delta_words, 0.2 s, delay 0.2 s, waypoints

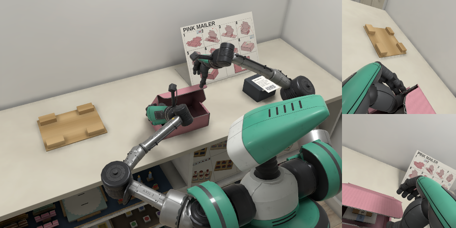R 125 819 1139, -17 98 7, -21 -10 97, 62, tips 15 8 125, 21 85 125, 4 85 125, -13 86 122, -28 88 109. L -41 951 1121, 1 49 87, 97 -20 10, 2, tips 16 -35 125, 22 -52 125, 5 -52 126, -13 -52 121, -27 -49 109. Base. Camera 1890, 1 66 75, 100 -2 0

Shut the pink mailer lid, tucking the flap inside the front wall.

R left 65 down 16 away 4 tipaway 1 ccw 10 tipright 8t500500500i500500500m500499500r500500499l500500500 L right 0 tipaway 0 close 2t501492497i500502499m500507497r500501499l500500500 B500500500
